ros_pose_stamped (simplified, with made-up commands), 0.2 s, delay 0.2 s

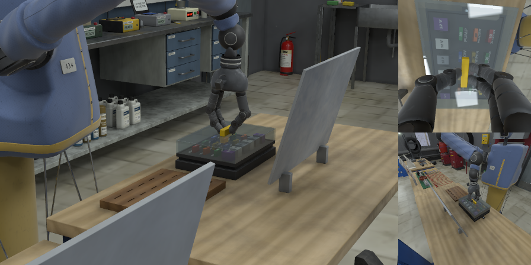R 626 13 110, -3 1 -100, -96 27 3, 10, tips 0 -16 176, 15 16 178, -15 16 178. Base. Camera 1025 -1823 624, -25 93 -27, 97 26 1
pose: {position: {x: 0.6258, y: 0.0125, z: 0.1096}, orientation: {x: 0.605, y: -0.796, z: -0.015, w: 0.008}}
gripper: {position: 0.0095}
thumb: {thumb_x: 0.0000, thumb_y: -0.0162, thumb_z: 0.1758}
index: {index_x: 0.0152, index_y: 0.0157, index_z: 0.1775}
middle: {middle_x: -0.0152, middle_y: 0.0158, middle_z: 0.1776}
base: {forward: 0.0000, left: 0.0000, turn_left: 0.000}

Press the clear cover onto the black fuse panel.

pose: {position: {x: 0.6255, y: 0.0125, z: 0.0974}, orientation: {x: 0.605, y: -0.796, z: -0.015, w: 0.008}}
gripper: {position: 0.0000}
thumb: {thumb_x: 0.0000, thumb_y: 0.0101, thumb_z: 0.1619}
index: {index_x: 0.0152, index_y: -0.0063, index_z: 0.1683}
middle: {middle_x: -0.0152, middle_y: -0.0062, middle_z: 0.1683}
